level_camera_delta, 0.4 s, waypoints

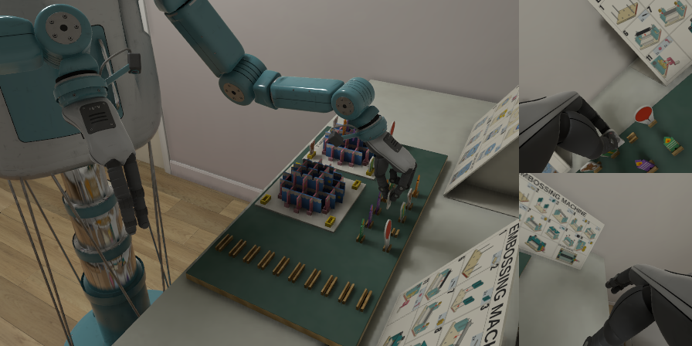R -193 381 504, 0 100 0, 48 0 -88, 96, tips 15 -12 123, 21 106 124, 4 106 125. L 262 597 781, 1 100 -1, -87 1 50, 0, tips 15 -40 124, 16 -53 125, 7 -44 67. Base. Camera 710, -1 56 83, 100 3 0

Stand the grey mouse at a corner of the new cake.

R500500500 L440463577499497498500t501491496i502510496m500500498
